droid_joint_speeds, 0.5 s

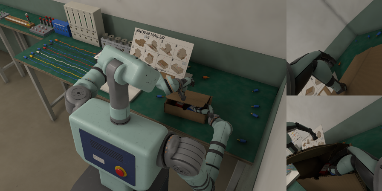R joints 17 13 3 98 93 -64 39, 517 -120 86, 2 97 -25, 100 -2 0, 7, tips 13 30 104, 18 51 106, 3 48 105. L joints 98 31 -91 103 51 -85 125, 546 -58 170, 38 -9 -92, -90 21 -39, 59, tips 10 3 103, 18 -69 106, 3 -69 105. Torso joints 237. Base. Camera -354 -361 1037, 60 40 -70, 51 -86 -5

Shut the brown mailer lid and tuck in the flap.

[0.00, 0.00, 0.00, -0.01, 0.00, 0.00, 0.00, 0.90, 0.000, 0.000, 0.000, 0.000, -0.002, -0.001, 0.000, 0.000, 0.000, 0.00, 0.00, 0.00, 0.00, 0.00, 0.00, 0.00, 0.34, 0.004, -0.016, 0.001, 0.000, 0.000, 0.000, 0.000, 0.000, 0.000, 0.000, 0.000, 0.000, 0.000]
